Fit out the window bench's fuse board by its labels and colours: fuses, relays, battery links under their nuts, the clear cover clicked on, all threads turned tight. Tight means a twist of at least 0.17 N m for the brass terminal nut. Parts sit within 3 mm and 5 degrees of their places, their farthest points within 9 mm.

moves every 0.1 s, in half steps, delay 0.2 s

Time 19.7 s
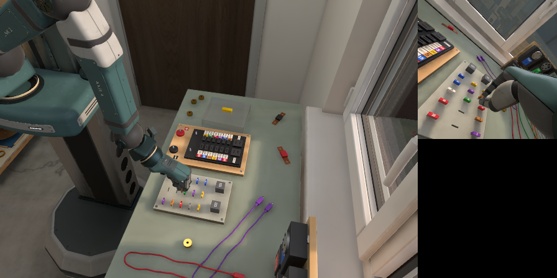C547 R484691376508600497592491463000t515539624i517554625m506544564e435554392

R561496461
R537496475
R516498488
hold
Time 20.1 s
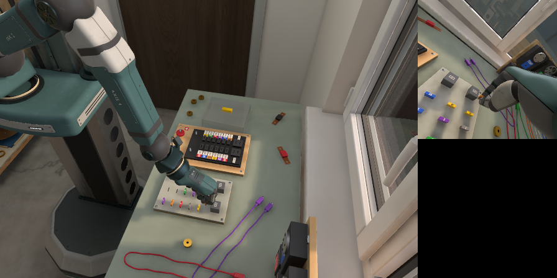C547 R500690366507600497591492460000t515539624i517554625m506545563e437558389

R501498498
hold
R500500500
R499500502 B494500500
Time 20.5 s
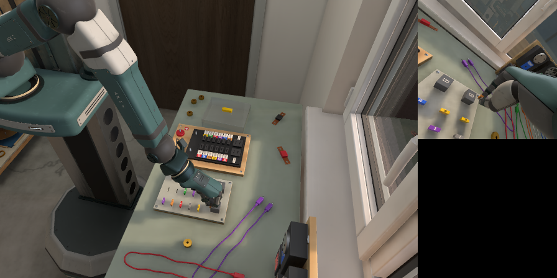C547 R503690364507600496591492460000t515539624i517554625m506545563e437559389

B482500500
B469500501
B458500502
B448500503
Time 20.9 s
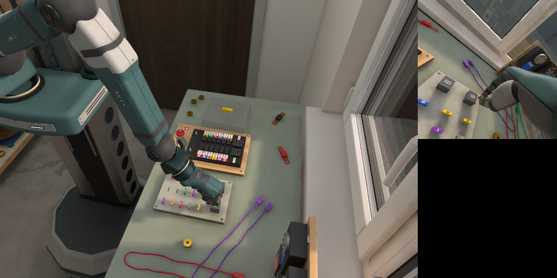C547 R503690367508600497591492460000t515539624i517554625m506545563e438559392

B441500503
B437500503
B436500503
B436500503
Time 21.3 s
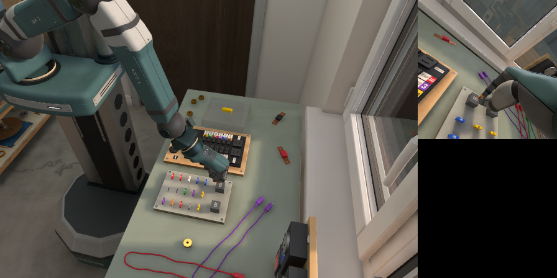C547 R509689388508600496592492461000t515539624i517554625m506545563e443559413

B439500503
R500500500 B446500503
Rt502509497 B454500502
B464500502
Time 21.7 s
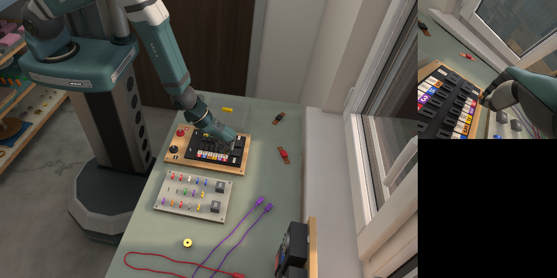C547 R516689416508600496592491462000t515539624i517554625m506545563e450559440

B476500501
B489500501
hold
hold
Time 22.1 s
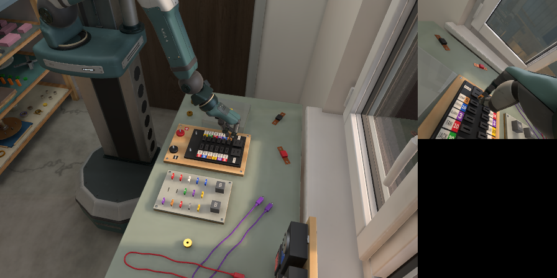C547 R520689433508600496592491462000t516539624i517554625m506545563e454559457

hold
hold
hold
hold
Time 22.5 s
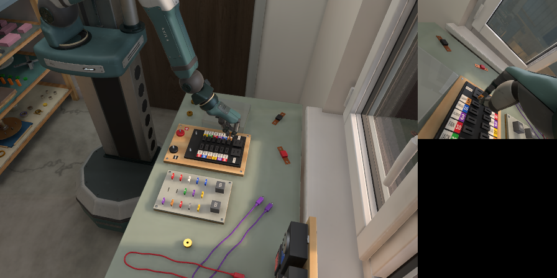C547 R520690433508600496592492462000t516539624i517554625m506545563e454559456

R498508499499498502500
R497516497
R496518494497498501500
R495516496497498501500
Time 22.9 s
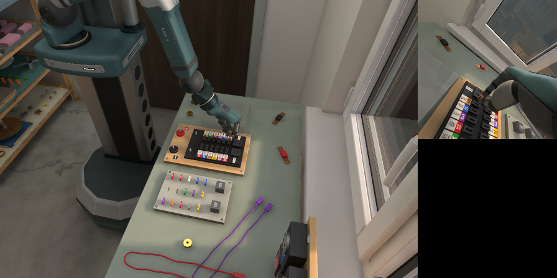C547 R520690433507600496592492463000t516539624i517554625m506545563e454560456

R498510499499498502500
R500504500
hold
hold
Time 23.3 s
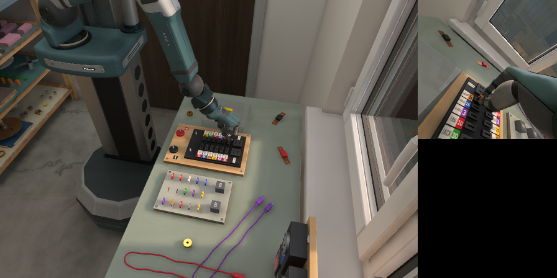C547 R519693432506600495593492464000t516539624i517554625m506545563e455562455

R497504501
R497506501
hold
R498504499
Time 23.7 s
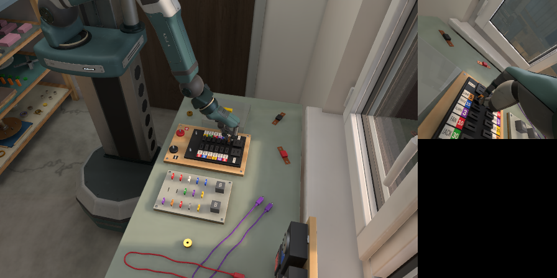C547 R519694432506600495593493464000t516539624i517554625m506545563e455562455

hold
hold
R497506501t502511496i501490496
R497510503t503518493i503483493m500500501
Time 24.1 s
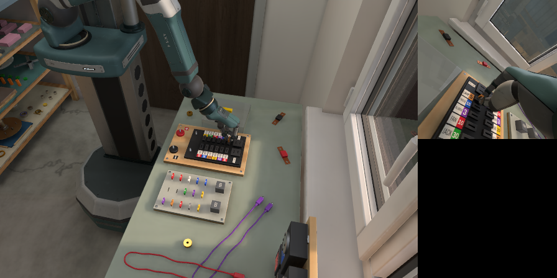C547 R519694432506600495593492464000t516539624i517554625m506545563e456563455

Rt503520491i503480491
hold
R497506501t503518493i500478490m500500499
Rt503517493i500478490
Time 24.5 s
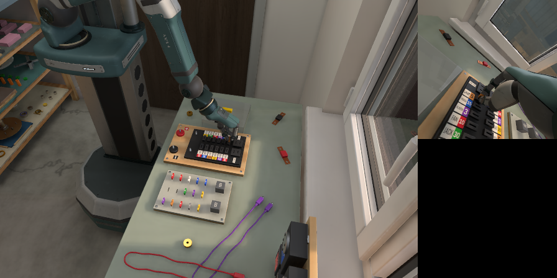C547 R519695432506600495593492464000t516542623i521555626m506545564e456563455

Rt505521490i503474487
R494510499t507534481i508464478
R491512500t507535479i509463476
R491512500
